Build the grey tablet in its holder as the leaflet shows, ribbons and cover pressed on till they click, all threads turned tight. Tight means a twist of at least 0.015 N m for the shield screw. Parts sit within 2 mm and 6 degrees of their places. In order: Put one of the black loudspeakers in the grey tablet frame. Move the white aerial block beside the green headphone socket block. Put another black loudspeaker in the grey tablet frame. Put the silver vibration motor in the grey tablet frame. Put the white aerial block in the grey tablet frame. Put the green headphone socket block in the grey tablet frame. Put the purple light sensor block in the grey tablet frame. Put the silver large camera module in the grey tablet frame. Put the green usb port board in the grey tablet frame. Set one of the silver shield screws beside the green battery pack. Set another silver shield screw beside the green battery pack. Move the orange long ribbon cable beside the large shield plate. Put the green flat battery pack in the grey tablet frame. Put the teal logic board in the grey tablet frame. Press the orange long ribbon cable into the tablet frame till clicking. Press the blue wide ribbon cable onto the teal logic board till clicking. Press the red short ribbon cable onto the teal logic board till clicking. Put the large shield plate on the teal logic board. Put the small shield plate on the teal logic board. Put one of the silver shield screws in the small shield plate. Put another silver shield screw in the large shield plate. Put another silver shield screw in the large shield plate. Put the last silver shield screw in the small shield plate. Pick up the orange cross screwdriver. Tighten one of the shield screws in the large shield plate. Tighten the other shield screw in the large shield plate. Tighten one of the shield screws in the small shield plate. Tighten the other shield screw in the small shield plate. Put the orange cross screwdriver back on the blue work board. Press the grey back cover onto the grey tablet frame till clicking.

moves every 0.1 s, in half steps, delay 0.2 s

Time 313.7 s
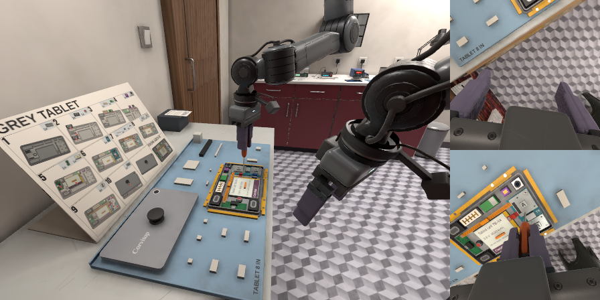C528 R510577393500600500565500576016e582503431 L537571323484596523582500557093e614470279

R500500498500578500500
R500500500500562500500e507492463
R500500500500534502500
R500500500500510500500
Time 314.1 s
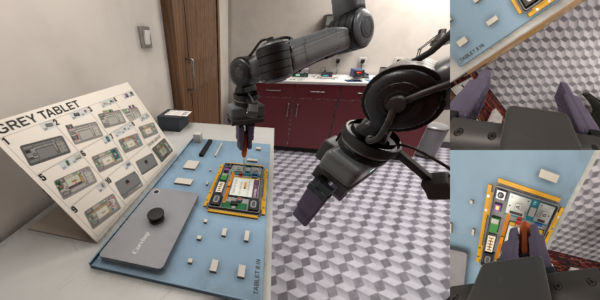C528 R510577393500600500598500521016e583501418 L537571323484596523582500557093e614470279

hold
R498500500500500500500
hold
hold
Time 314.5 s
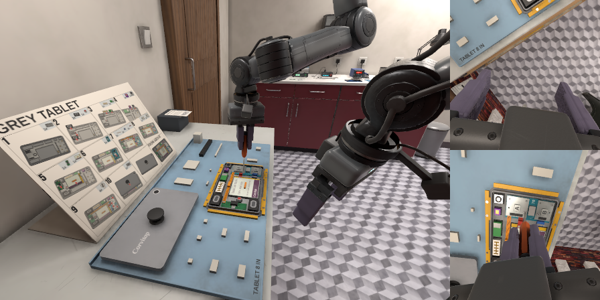C528 R510577393500600500599500512016e583501416 L537571323484596523582500557093e614470279

hold
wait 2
R498500500
hold
hold
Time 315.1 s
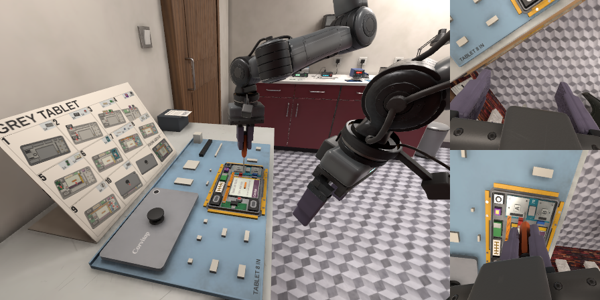C528 R510577393500600500599500512016e583501416 L537571323484596523582500557093e614470279

R498494500500480502500
R498488500500456502500e490512549
R498490502500428500500e488514567
R500498502500404498500e490510569
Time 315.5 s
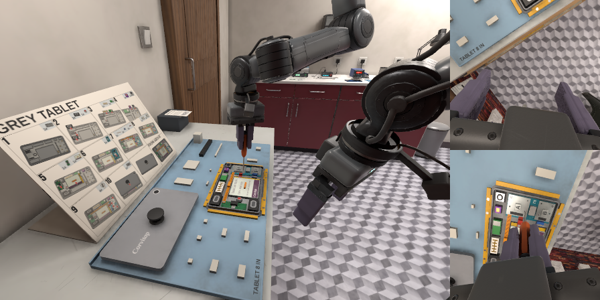C528 R510576393499600500597500522016e583501418 L537571323484596523582500557093e614470279

R500500500498392498500
R500500498498392500500
R502500498500392500500
R502498498500392500500
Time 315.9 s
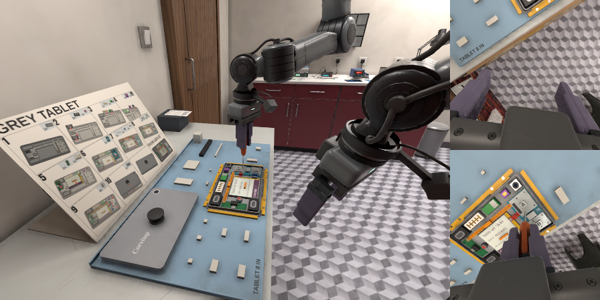C528 R510575393500600500557500582016e580503432 L537571323484596523582500557093e614470279

R498498500498392500500
R500500500498392498500
R502500500500392500500
R500500500500392500500
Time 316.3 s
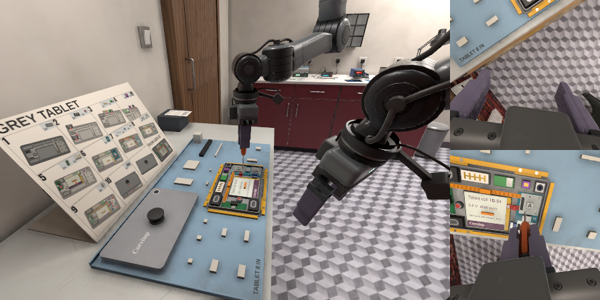C528 R510575393500600500478500598016e581503441 L537571323484596523582500557093e614470279

R500500500500392500500
R500500498498390500500
R500500500500390500500
R500500500500392500500
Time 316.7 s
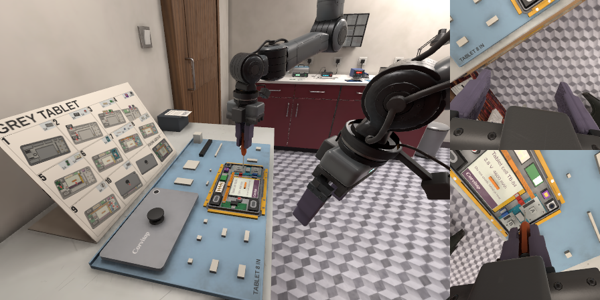C528 R510575393500600500413500549016e581503446 L537571323484596523582500557093e614470279

R500500500500392498500
R500500500500392498500
R500500500500392500500
R500500502500390500500
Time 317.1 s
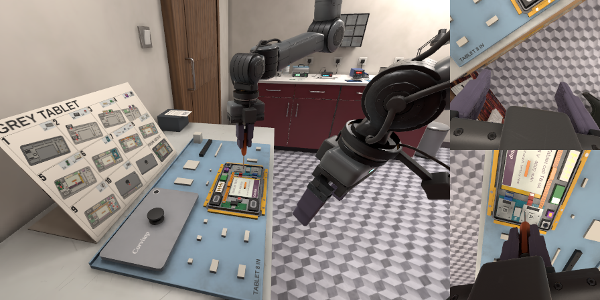C528 R510575393500600500405500468016e579503448 L537571323484596523582500557093e614470279

R500500500500390498500e488504499
R500500500500392498500
R502500498498392500500
R498500502500400500500
